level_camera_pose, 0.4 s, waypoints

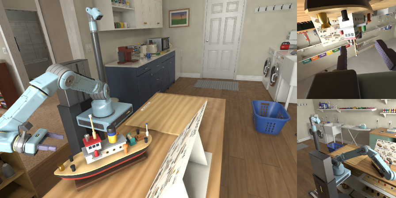R -383 385 505, 94 32 9, -10 0 100, 60. Base. Camera 1390, -2 39 92, 100 6 0
R404596376594532509490500600060 B500500500

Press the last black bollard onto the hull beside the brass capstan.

R402595376594532509490500600060
